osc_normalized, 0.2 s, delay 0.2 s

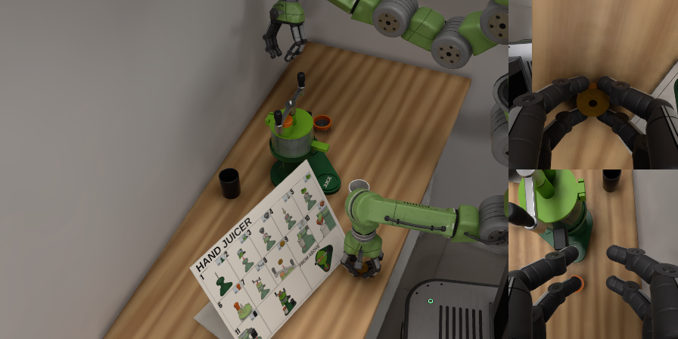R 647 -286 322, 8 43 -90, 95 -30 -6, 27, tips 19 -22 147, 18 22 146, -18 22 146, -18 -22 146. L 377 195 19, 0 0 -100, 100 -9 0, 7, tips 19 12 146, 18 -12 146, -18 -12 146, -18 11 146. Base. Camera 337 1259 1572, 18 -65 -74, -98 -19 -8

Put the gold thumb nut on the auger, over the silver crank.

[0.000, 0.000, 0.000, 0.000, 0.000, 0.000, 0.57, 0.000, 0.000, 0.000, 0.000, 0.000, 0.000, 0.000, 0.000, 0.000, 0.000, 0.000, 0.000, 0.008, -0.042, 0.151, 0.063, -0.049, 0.197, 1.00, 0.000, 0.000, 0.000, 0.000, 0.000, 0.000, 0.000, 0.000, 0.000, 0.000, 0.000, 0.000, 0.000, 0.000, 0.000]
